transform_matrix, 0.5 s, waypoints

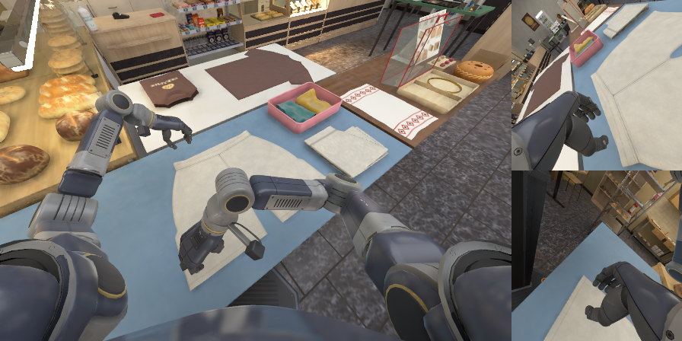R 179 124 123, 0 0 -100, -62 79 0, 40, tips 15 19 124, 21 74 126, 4 75 125, -13 75 122, -27 77 109. L 588 299 123, 0 0 -100, -62 79 0, 40, tips 15 -19 124, 21 -74 126, 4 -74 125, -13 -75 122, -27 -77 110. Base. Head 0 54. Camera 105 4 613, 58 0 -81, 0 -100 0
right matrix: -0.785 -0.619 0.004 0.179 -0.619 0.785 0.000 0.124 -0.003 -0.002 -1.000 0.123; gripper: 0.040; thumb: 0.015 0.019 0.124; index: 0.021 0.074 0.126; middle: 0.004 0.075 0.125; ring: -0.013 0.075 0.122; little: -0.027 0.077 0.109
left matrix: -0.786 -0.619 0.003 0.588 -0.619 0.786 0.004 0.299 -0.004 0.001 -1.000 0.123; gripper: 0.040; thumb: 0.015 -0.019 0.124; index: 0.021 -0.074 0.126; middle: 0.004 -0.074 0.125; ring: -0.013 -0.075 0.122; little: -0.027 -0.077 0.110
base: 0.000 0.000 0.000
head: 0.001 0.948

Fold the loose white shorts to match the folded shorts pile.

right matrix: -0.785 -0.619 0.003 0.180 -0.619 0.785 0.001 0.123 -0.003 -0.001 -1.000 0.123; thumb: 0.015 0.019 0.125; index: 0.021 0.075 0.126
left matrix: -0.786 -0.618 0.002 0.588 -0.618 0.786 0.004 0.298 -0.004 0.002 -1.000 0.123; thumb: 0.015 -0.020 0.124; middle: 0.004 -0.074 0.126
base: -0.034 0.069 -0.043
